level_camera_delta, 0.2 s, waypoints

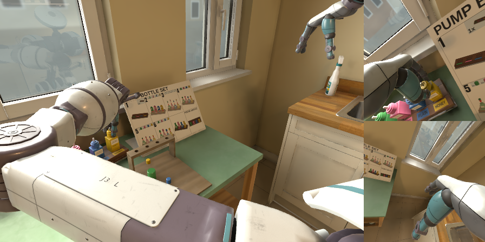R 499 134 814, 0 100 0, -24 0 97, 119, tips 21 -14 152, 30 130 154, 6 130 155. L -332 465 806, -6 100 1, 74 5 -67, 24, tips 22 -33 153, 34 -77 154, 9 -78 154. Base. Camera 1455, -1 46 89, 100 2 0

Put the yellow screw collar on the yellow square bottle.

R499501501500500500500 L498503500502543499485t503476493i497512496m499510496 B500500500
